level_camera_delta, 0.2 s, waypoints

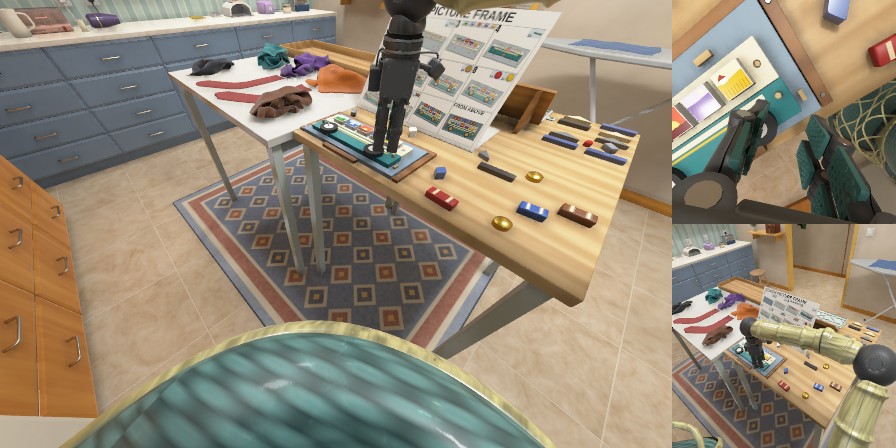R 109 238 468, 0 100 1, -13 1 -99, 42. Base. Camera 1135, 0 74 67, 100 0 0

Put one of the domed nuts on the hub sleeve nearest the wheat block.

R539500454499476499500 B500500500
